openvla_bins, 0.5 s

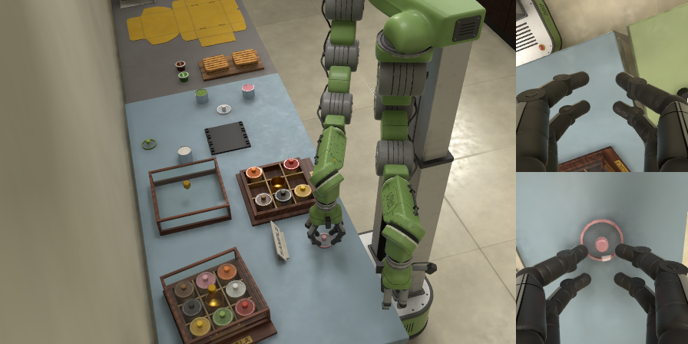R 204 198 1729, 7 71 70, 100 -9 0, 28, tips 18 -22 146, 18 22 147, -18 22 146, -18 -21 147. L 338 313 1436, 6 71 70, -10 70 -70, 28, tips 19 22 147, 18 -22 147, -18 -21 147, -18 21 147. Base. Camera 1408, -7 -71 -70

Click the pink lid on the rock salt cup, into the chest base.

130 138 138 128 128 128 33 128 133 128 128 123 129 128 124 127 128 134 128 128 128 128 128 128 128 56 128 128 128 128 128 128 128 128 128 128 128 128 128 128 128
